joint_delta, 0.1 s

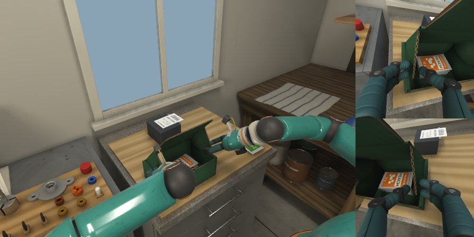R joints 88 54 -47 127 45 -83 161, 545 -39 1000, 70 33 -63, 31 -94 -14, 19, tips 0 -18 145, 12 17 147, -12 19 146. L joints 96 77 -61 138 -132 75 -2, 529 147 1003, 76 -18 -62, -11 -98 15, 19, tips 0 17 145, 12 -18 147, -12 -20 146. Torso joints 411. Base. Camera 58 344 1504, 75 -41 -53, -49 -87 -3

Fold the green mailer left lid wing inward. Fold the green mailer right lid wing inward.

R484497539521516467473499t500500500i500499500m500499500 L492541511517524472489499t500500500i500501500m500503501 B500500500
